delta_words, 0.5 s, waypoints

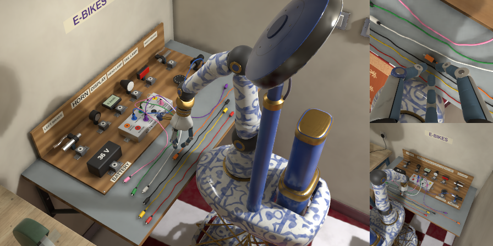R -43 1318 1152, -15 96 -23, 53 27 80, 21, tips 0 -19 147, 16 10 147, -16 9 147. Base. Camera 1387, -1 72 69, 100 1 0

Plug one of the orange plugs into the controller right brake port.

R left 3 away 9 tipaway 0 close 1t500500500i500500500m500500500 B491507500
